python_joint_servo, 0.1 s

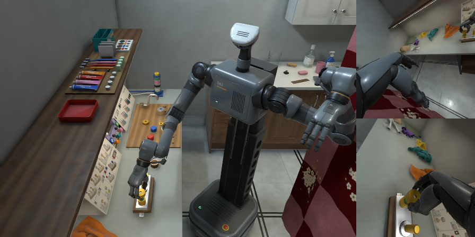R joints 31 16 -30 82 15 -65 26, 669 -91 126, 0 1 -100, 98 22 0, 37, tips 18 21 123, 26 75 125, 6 74 124, -14 43 56. L joints -24 67 89 135 107 -114 23, 266 441 545, 0 0 -100, -100 0 0, 96, tips 17 13 122, 29 -106 123, 6 -107 125, -18 -107 121. Torso joints 776. Base. Camera 1124 594 1158, -58 -56 -60, -69 72 0
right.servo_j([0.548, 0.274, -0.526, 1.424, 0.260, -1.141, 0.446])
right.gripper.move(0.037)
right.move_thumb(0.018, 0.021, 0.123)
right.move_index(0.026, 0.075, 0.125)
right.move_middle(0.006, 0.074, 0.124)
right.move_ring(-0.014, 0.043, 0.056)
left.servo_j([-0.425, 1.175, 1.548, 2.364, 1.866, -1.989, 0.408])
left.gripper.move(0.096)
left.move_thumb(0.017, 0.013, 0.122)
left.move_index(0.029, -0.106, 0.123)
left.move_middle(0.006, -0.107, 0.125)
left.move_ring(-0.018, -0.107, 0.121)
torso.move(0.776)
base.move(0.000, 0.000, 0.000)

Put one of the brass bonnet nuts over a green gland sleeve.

right.servo_j([0.536, 0.266, -0.535, 1.395, 0.248, -1.104, 0.448])
right.gripper.move(0.022)
right.move_thumb(0.020, 0.046, 0.116)
right.move_index(0.025, 0.062, 0.122)
right.move_middle(0.006, 0.063, 0.121)
right.move_ring(-0.013, 0.043, 0.056)
